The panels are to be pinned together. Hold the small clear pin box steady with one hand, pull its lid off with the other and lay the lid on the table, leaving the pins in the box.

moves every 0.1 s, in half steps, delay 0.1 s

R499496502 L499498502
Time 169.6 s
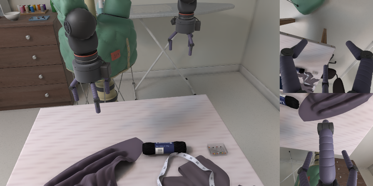C533 R461600390500600500436500423102e421478440 L547600486500600500564500577102e530475544

R506494500498496499500 L501496496494510500500
R516492499496488495466 L504494484485524500484
R537488498496478493500 L508492464475540499500
R559482495493472490500 L512488442468552497500
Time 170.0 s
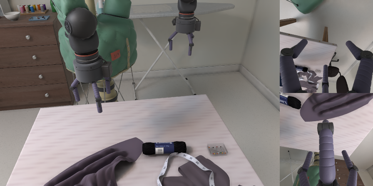C533 R463599390502600499440500420101e421478440 L547600484500600495570504571102e530475545

R577478492493470490500 L515486423464560492500
R585476490492468488500 L520484411463560486500
R588474489492468488500 L521482408462558478500
R588474489492468488500 L521482408465556473500
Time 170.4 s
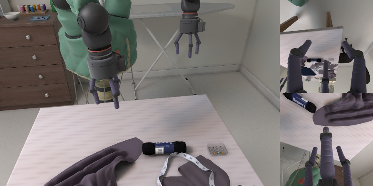C533 R476596387509600496456500410068e425478440 L550598470499597474591511540086e532476544

R589474491492468488500 L519482409467554466500
R589474491492468488500 L519482409468552461500
R587476490492470488500 L518484411469548459500
R583476491492470488500 L519484415473542458500
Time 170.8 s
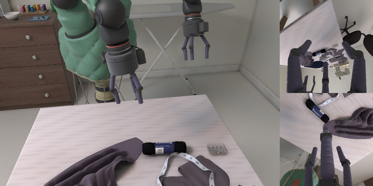C533 R492592385517598494475498403068e431479439 L554596453506589455600496506086e532478540

R577478492493472490500 L517486422478538459500
R569480495493476490500 L513486430481534462500
R563482494493478492500 L511486437483530463500
R563482494495478491500 L511488437483528463500
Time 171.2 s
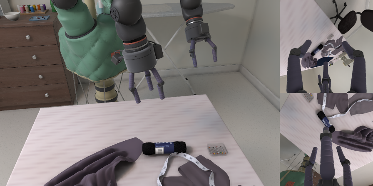C533 R506589383524597493491495401068e437481438 L557594439515579441595471485086e530484536

R567480495493476492500 L514488432481530457500
R573480493493474490500 L514488427480532454500
R581478493492472488500 L515488421481534449500
R587480491492470488500 L515486415481536447500
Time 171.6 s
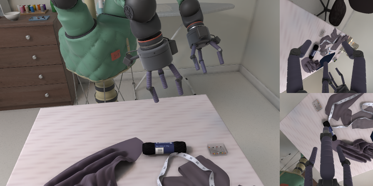C533 R518586381530595493506491401068e443484437 L559592426521567429580446473086e523497536

R590480493492468488500 L514488411480538445500
R591480492492468488500 L516490410478540446500
R590480493492468488500 L514492411476542447500
R588482493492468488500 L510494414477542448500
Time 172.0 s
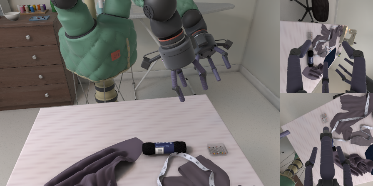C533 R534583379538593496524486404068e451490436 L562591409522550416550421465086e518514531

R580486496492468488500 L507498423477544450500
R568490497492470488500 L504500434478544452500
R550494500493474490500 L503502451482538459500e530562460
R534498503495480491500 L501500466485530471500e528548467
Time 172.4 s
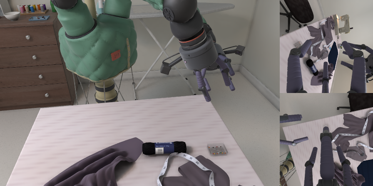C533 R548582377544590500541479411068e459498435 L563591395510533406514406468086e520529523

R518498503496488495500 L499498484491518484500e519528480
Le508518491
hold
hold
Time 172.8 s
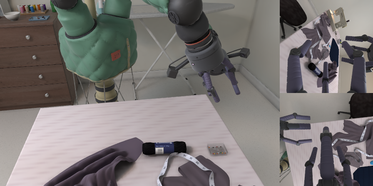C533 R552582377547588501547476415068e462502434 L563591391503528404501404472086e524534519

hold
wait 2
R499494504 L499494504
R498494507 L498492507
hold
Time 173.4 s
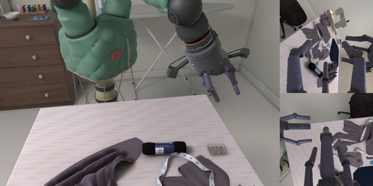C533 R552582377547588501547476415068e462502434 L563591391503528404501404472086e523535519

hold
R499494504
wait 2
R499498502 L499498504
R499506502e507520496 L499506504e505512494
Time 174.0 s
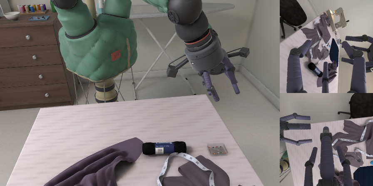C533 R552581377547588501547476415068e461501434 L563591392503528404501404472086e523534519

R499520502e507534496 L499518502e505526494
R499536504e506550498 L499536502e503542495
R499550504e508560498 L499550502e503556495
R501552504e507560496 L499554504e503560495
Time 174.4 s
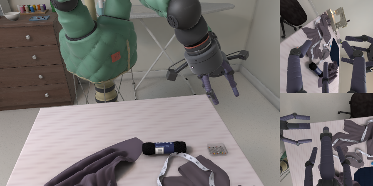C533 R551585377547588501547477415068e461505434 L563595392503528404501404472086e524538519

R499552502e507562496 L499552504e503560495
R499550504e506562498 L499548504e503556495
R499542502e506558498 L499542502e503552495
R499540502e506556498 L499540502e503552495
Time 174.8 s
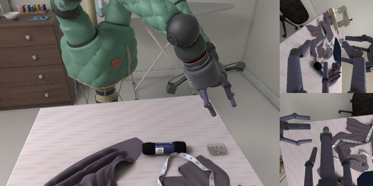C533 R552596377547588502547477415068e462515434 L563605392503528404501404472086e524547519

R499542504e506556498 L499540502e503550495
R499542504e506556498 L499542502e503552497
R499544504e506558498 L499546504e503554497
R499544504e506560498 L499546504e503554497
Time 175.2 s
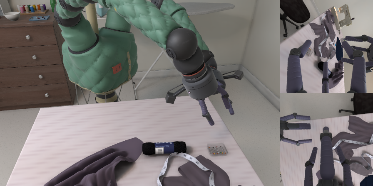C533 R552604377547588501547476415068e462523434 L563613392503528404501404472086e524556519

R499548502e506562498 L499546504e503556497
R501546502e506562498 L501546502e503556495
R499548502e506562498 L499546502e501556496
R499538504e506554498 L499540502e501548498
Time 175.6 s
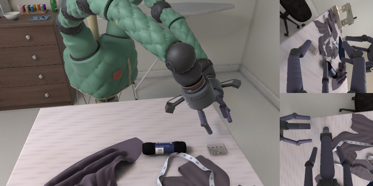C533 R552613377547588501547476415068e462532434 L563622392503528404501404472086e524565519

R499524502e504546499 L499526504e502538499
R499512504 Le504520499
L499500502499500498500
hold
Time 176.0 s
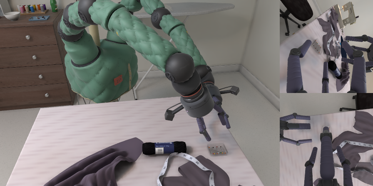C533 R552619377547588501547477415068e461539434 L563628392503528404502404472086e524571519

R499496502
hold
hold
R501498502 L495508497
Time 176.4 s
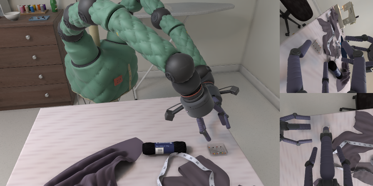C533 R552619377547588501547476415068e461539434 L563628392503528404501404472086e524571519

R505502503500498500500 L490518488498498501500e503514482
R509508502 L486534475e500534471
R511516501 L488542466e500542465
R513522502 L490540459500498500500e500548456
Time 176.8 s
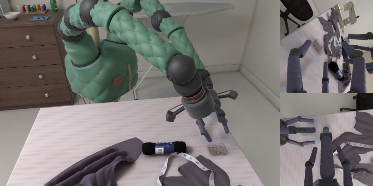C533 R553620377547588502548476415068e462540434 L562633388504527404501404473086e524573517

R518528503 L494530458e500546456
R520530503 L496520466e498540465
R518534505 L498514478
R518534505 L501508489
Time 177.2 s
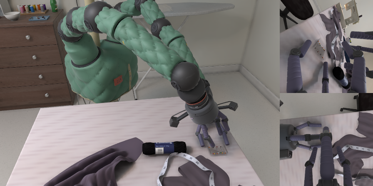C533 R556626377547588502548477415068e465545434 L561639381504527404501404473086e523581510

R518534505 L499508496
R520534503
R518530503 L498510501501500502469
R513522502
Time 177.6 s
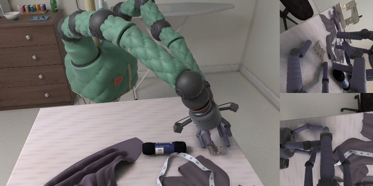C533 R559632377547588502548477415068e469552433 L561639380505527404501404473086e523582509

R507514504 L496512501
R503506503
hold
hold
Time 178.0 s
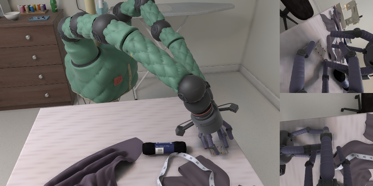C533 R561635378547588502548477415068e470555434 L561639380505527404501404473068e523583509

hold
hold
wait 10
R506506498
R512514497 L497508503
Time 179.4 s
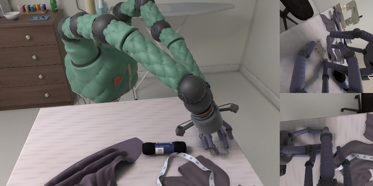C533 R561635378547588502548476415068e470555434 L561639380505527404501404473067e523583508

R515520496500498500500 L497510503
R513514496
hold
R502502501
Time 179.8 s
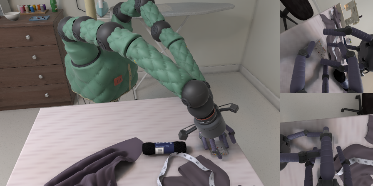C533 R563639376547588502549477416068e473562434 L561639380505527404501404473067e523583508

hold
R499498502500500500473
hold
hold
hold
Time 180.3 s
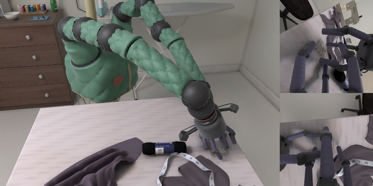C533 R564639376547588503549477416068e474563434 L561639380505527404501404473067e523583508

hold
hold
hold
hold
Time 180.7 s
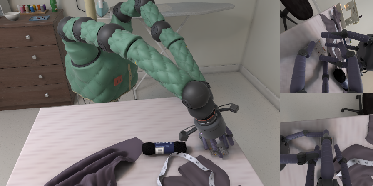C533 R563639376547588503549477416052e474563434 L561639380505527404501404473067e523584508

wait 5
R501492502
R501488502
R501482502
R499478502
R495472504
R489468505
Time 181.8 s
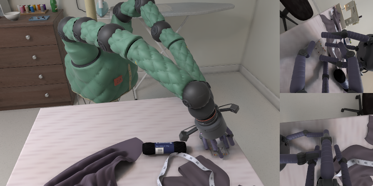C533 R564639376547588502549477416052e474563434 L561639379505526404501404474067e523584508

R487466504
R485480504
hold
R494496502
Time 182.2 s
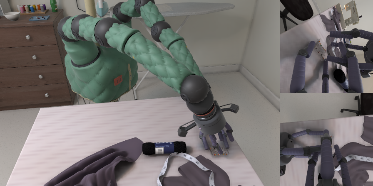C533 R562634376547588502549477416052e472558434 L561639379505527404501404473067e523584508

hold
hold
hold
hold
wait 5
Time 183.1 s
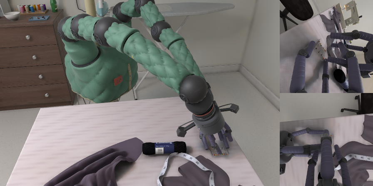C533 R561634376547588503549477416052e471558433 L561639379505527404501404473067e523584508

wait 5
R499496496499500498500
R499494488501500496500
R497490470500500494500
R494484456500500492500
R475474451500500492500 L493508506
